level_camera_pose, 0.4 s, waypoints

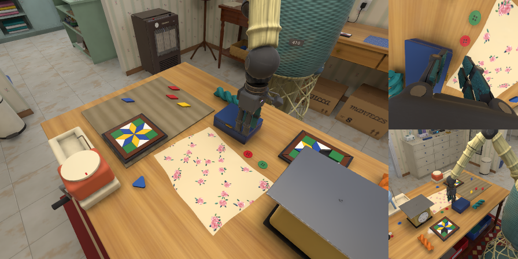R 179 470 484, 0 100 0, -69 0 -72, 37. Base. Camera 577, -1 71 70, 100 1 0
R545617371500600500431500428037 B500500500

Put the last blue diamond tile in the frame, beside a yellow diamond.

R510617390501600500433500426037
